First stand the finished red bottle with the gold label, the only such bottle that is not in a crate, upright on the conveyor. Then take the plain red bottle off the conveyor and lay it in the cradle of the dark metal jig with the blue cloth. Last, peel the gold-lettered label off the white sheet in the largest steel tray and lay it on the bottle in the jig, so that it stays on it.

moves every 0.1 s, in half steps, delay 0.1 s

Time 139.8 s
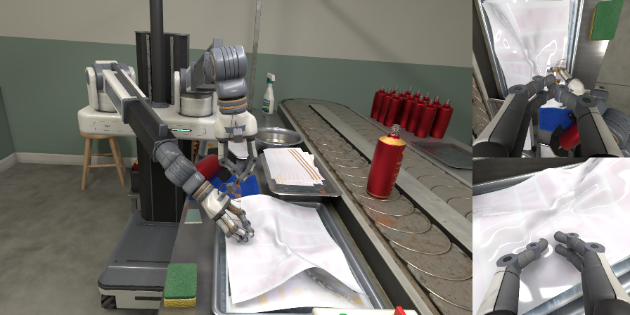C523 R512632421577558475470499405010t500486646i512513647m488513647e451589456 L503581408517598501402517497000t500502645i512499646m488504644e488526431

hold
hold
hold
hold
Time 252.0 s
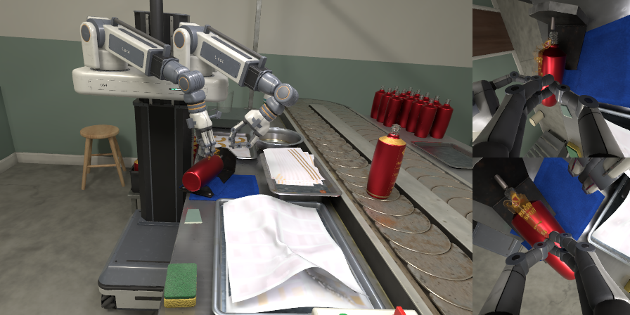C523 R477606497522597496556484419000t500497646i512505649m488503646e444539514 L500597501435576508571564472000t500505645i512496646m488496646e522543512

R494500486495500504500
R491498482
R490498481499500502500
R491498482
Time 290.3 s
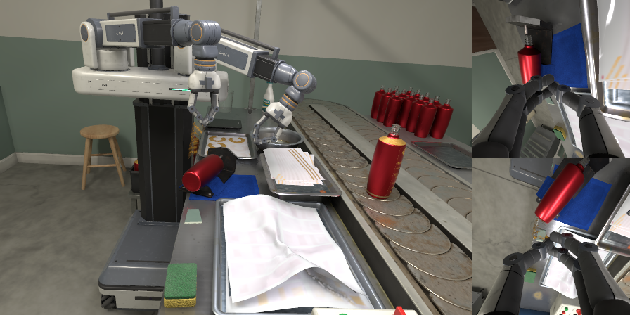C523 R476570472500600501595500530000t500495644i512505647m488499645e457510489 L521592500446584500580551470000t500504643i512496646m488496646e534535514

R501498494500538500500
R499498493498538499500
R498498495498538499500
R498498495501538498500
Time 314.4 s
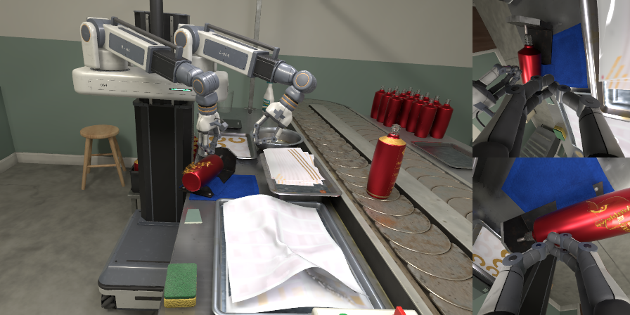C523 R481606504508597521439522424000t500496643i512503645m488502645e456540506 L521592500446584500580551470000t500504643i512496646m488496646e534535514

R502500513m500502501
Rt500498500
Ri500503501
hold
R497494501 L499498502502498501500
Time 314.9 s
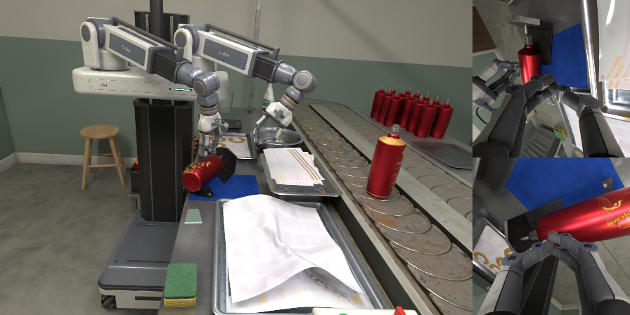C523 R481606506509597523439523424000t500495643i512504645m488503645e456540506 L521592500446584500580551470000t500504643i512496646m488496646e534535514

R489480494 L499498502511484501500t500505501i500495500m500496500
R478462486 L497498501522464500500t500515502i500485501m500487501
R466448473 L497496501538440500500t500521502i500481501m500482501
R458442464497500501500i500499500 L497496501550424499500t500517501i500483501m500484501
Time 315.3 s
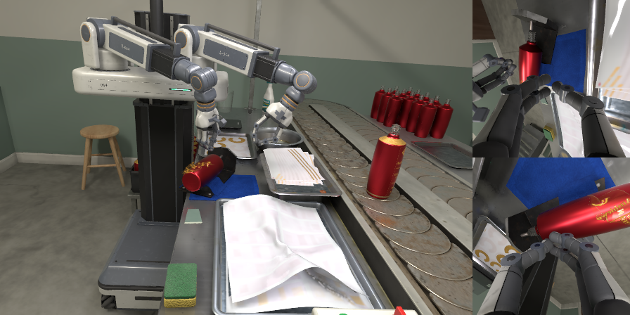C523 R477599503509597523439523424000t500494643i512505646m488503646e452535504 L521592500446584500584554499014t500517645i512485647m488486646e534535514

R447450450493500501500 L498498499555416499500t500509500i500490500m500490500
R440462437488502501500 L498498499555414499500i500496500
R437472426486502502500 L499498502554414501500
R434478423483500502500t500501500 L499498502554414501500
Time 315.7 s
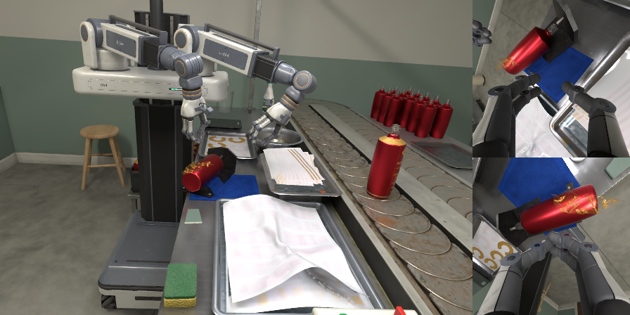C523 R465591490508598516438517424000t500494643i512505646m488504646e442527498 L521592500446584501563540566033t500526645i512475647m488476647e535535514

R433480420483500502500m500499500 L499498502555412499500t500499500i500501499
R434482423483500502500i500499500 L497496501555412499500
R439484430484500501500 L497496501555414499500
R446484438486500502500 L500498500555414502500
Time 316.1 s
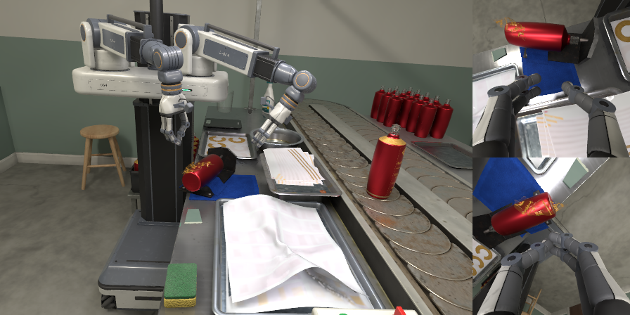C523 R452587473508600504438508422000t500494643i512505646m488504646e432524491 L521591500446584500508505600032t500525645i512477646m488476647e534535514

R459488454488500501500 L500498500555414502500
R472492467492500503500t500501500 L499498502555414499500
R485494485i500498499 L497498501555414499500
R496496495t500502500 L497498501552416500500
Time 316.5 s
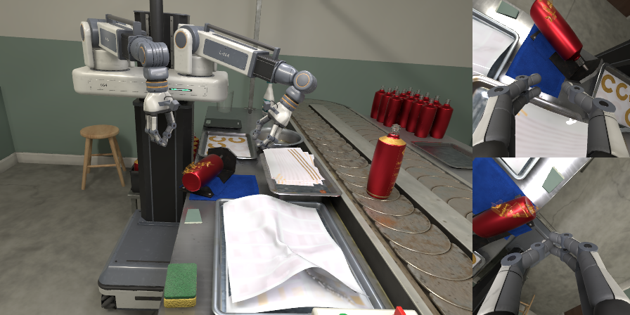C523 R446586465506600498438503422000t500495644i512504646m488504646e427522487 L521592500446584501449467579031t500525645i512477646m488476647e534535514

L499498502545430501500
L496498500534448500500
Rm500498500 L483502489525470504500
L467508476520484508500
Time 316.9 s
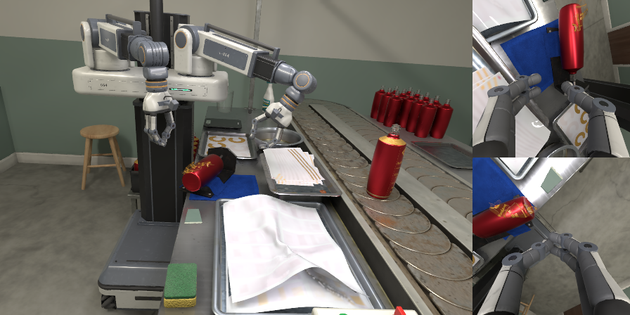C523 R446586465506600498438503422000t500495644i512504646m488504646e428522487 L520592499445583502425449542031t500525645i512477646m488476647e534536512

Rm500498499 L451514461523488512500
L439518452527488514500
R497498501 L432522449528486515500
Rt500502500 L434522450528486515500
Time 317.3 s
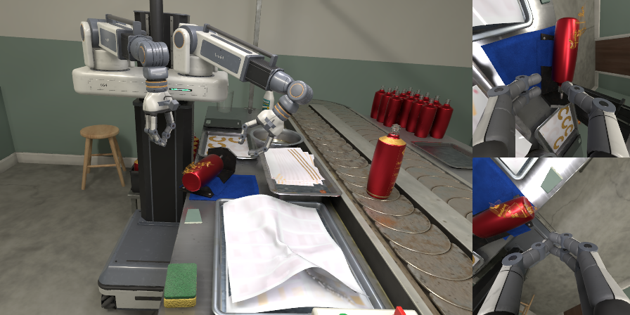C523 R446586465506600498438502422000t500495644i512504646m488503646e428522487 L508596490437577512427436524031t500525645i512477646m488476647e529543499

L437524460521488516500
L441524474512490515500
R499498502 L445526485504490513500
L448528491501490512500
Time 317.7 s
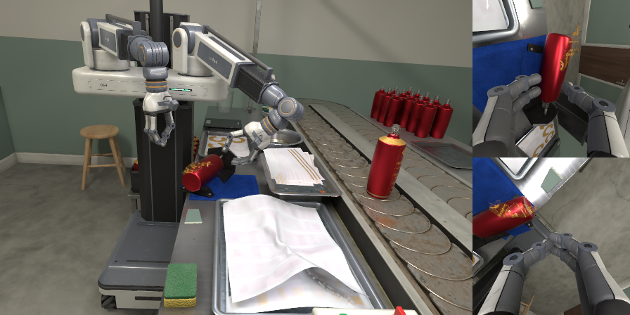C523 R446586465506600498438503422000t500495645i512504646m488504646e427522487 L495601483428568515433426511031t500525645i512477646m488476647e524552492

L455524495497492510500
L464518495495494509500
L479510498
hold
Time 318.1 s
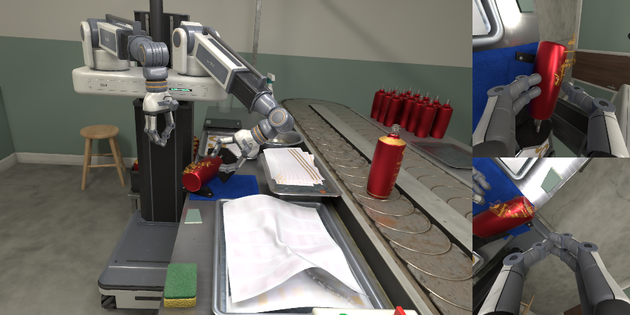C523 R446586465506600498438503422000t500495645i512504646m488504646e428522487 L488606482423563511437423510031t500525645i512477646m488476647e520557493

L499498502500500500500
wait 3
L489502503
L480508503
L476510503
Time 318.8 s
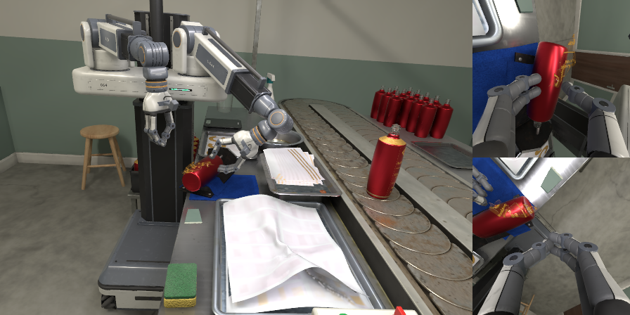C523 R446586465506600498438503422000t500495645i512504646m488504646e428522487 L486607482423563511437423510031t500525645i512477646m488476647e518558494

L478508504
L480506503
L482504504
L482502504
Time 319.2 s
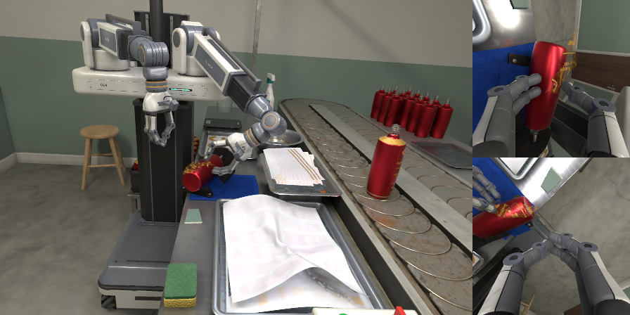C523 R446586465506600498438503422000t500495645i512504646m488504646e428522487 L482609483423563511437423509031t500525645i512477646m488476647e515560494

L484500505
L489500503
hold
hold
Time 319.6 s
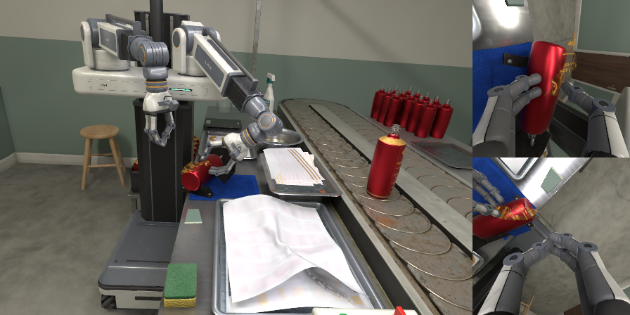C523 R446586465506600498438503422000t500495645i512504646m488504646e428522487 L480609483424564511437423510031t500525645i512477646m488477646e513559495

Lt500496500i500503500m500502501
Li500504500
Lt500495500m500503501
Lt500496500i500504500
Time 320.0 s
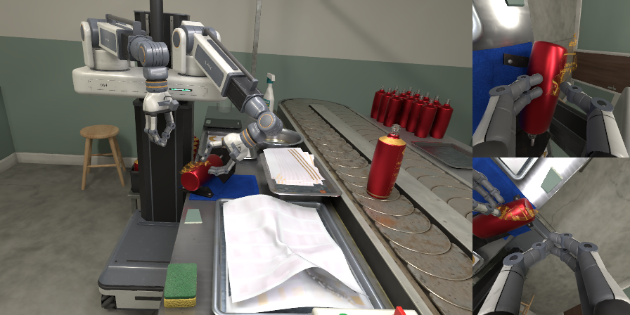C523 R446586465506600498438503422000t500495645i512504646m488504646e428522487 L480609483424564511437423510024t500521645i512480646m488479646e513559495

Lt500496500i500504500m500503501
Lt500496500i500504500
Lt500496500i500504500m500503500
Lt500495500i500504500m500503501
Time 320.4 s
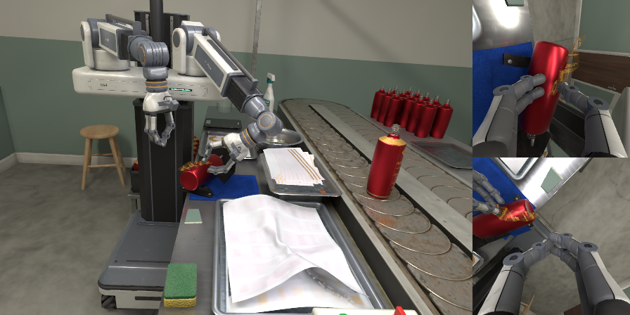C523 R446586465506600498438503422000t500495645i512504646m488504646e428522487 L480609483424564511437423510016t500516645i512484646m488482646e513559495

Lt500495500i500504500m500503501
Lt500495500i500504500m500503501
Lt500495500i500504500m500503501
Lt500495500i500504500m500503501
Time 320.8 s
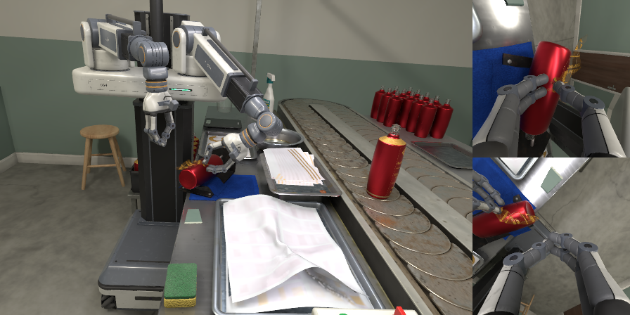C523 R446586465506600498438503422000t500495645i512504646m488504646e427522487 L480609483424564511437423510005t500510645i512489646m488487646e513560495

Lt500495500i500504500m500503501
Lt500495500i500504500m500504500
Lt500495500i500504500m500504500
Lt500495500i500505500m500504501
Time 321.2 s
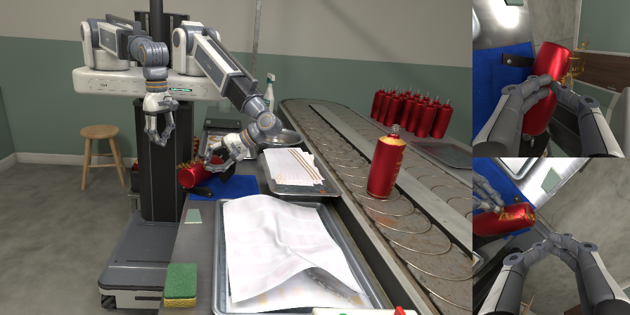C523 R446586465506600498438503422000t500495645i512504646m488504646e427522487 L480609483424563511437423510000t500505646i512492647m488492646e513560495

Li500505500m500503501
Lt500498499i500506499m500504500
Li500507499m500505500
Lm500505500
